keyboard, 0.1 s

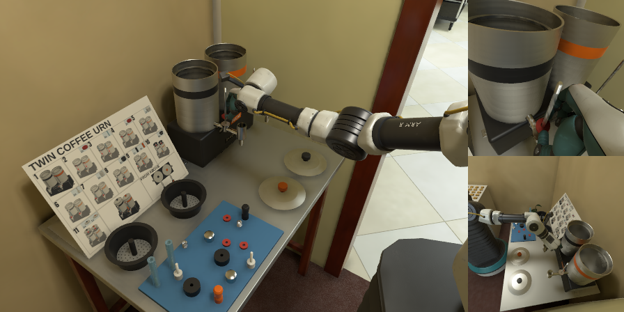R -24 641 979, -42 91 -3, -6 0 100, 10, tips 16 26 107, 18 59 109, 6 44 67, -10 41 60, -21 40 54. Base. Camera 833, 0 64 77, 100 -1 0

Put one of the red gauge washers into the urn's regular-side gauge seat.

> f6 x10
